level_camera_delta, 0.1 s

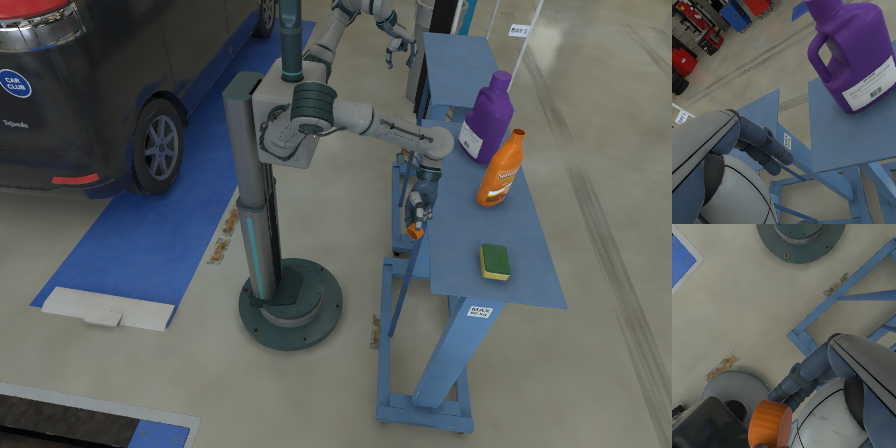R 238 762 707, -6 43 -90, -9 89 44, 33, tips 16 15 122, 24 62 123, 7 62 123, -8 28 64, -17 31 56. L 236 586 1281, 0 100 1, -95 0 -32, 51, tips 15 -15 122, 24 -81 123, 6 -81 123, -8 -31 78, -18 -32 70. Camera 1845, 3 73 69, 100 -4 0

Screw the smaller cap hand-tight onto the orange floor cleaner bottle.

R527486535516494491485t499519495i499491498m499487494r500500499l500500502 L500500500500500500501t500500501i500500500m500500500r500500499l500500501
